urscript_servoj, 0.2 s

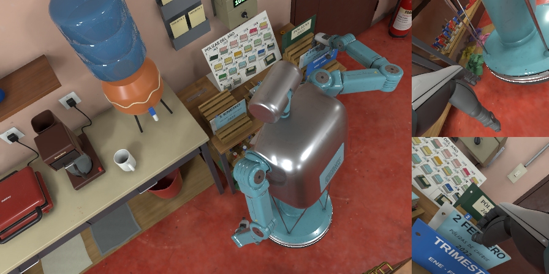R joints 114 140 -112 116 80 -29 -6, 286 -615 886, 29 -10 -95, 91 -29 31, 7, tips 15 36 125, 21 58 125, 4 58 125. L joints -16 14 8 52 83 -39 -128, 104 322 406, -8 12 -99, -57 81 14, 96, tips 15 12 123, 21 -106 124, 4 -106 125. Torso joints 242. Base. Camera -252 592 2327, 42 -28 -87, -77 -62 -17
servoj([1.9972, 2.4394, -1.9484, 2.0257, 1.3922, -0.5007, -0.1073]) # right
rq_move(237) # right
set_thumb([0.015, 0.036, 0.125]) # right
set_index([0.021, 0.058, 0.125]) # right
set_middle([0.004, 0.058, 0.125]) # right
servoj([-0.2877, 0.2442, 0.1453, 0.9043, 1.4500, -0.6863, -2.2314]) # left
rq_move(0) # left
set_thumb([0.015, 0.012, 0.123]) # left
set_index([0.021, -0.106, 0.124]) # left
set_middle([0.004, -0.106, 0.125]) # left
set_torso([0.242])
set_base([0.000, 0.000, 0.0000])

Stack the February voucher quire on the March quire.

servoj([1.9970, 2.4393, -1.9474, 2.0255, 1.3938, -0.5018, -0.1078]) # right
rq_move(255) # right
set_thumb([0.018, 0.055, 0.118]) # right
set_index([0.021, 0.057, 0.125]) # right
set_base([0.000, 0.000, 0.0003])
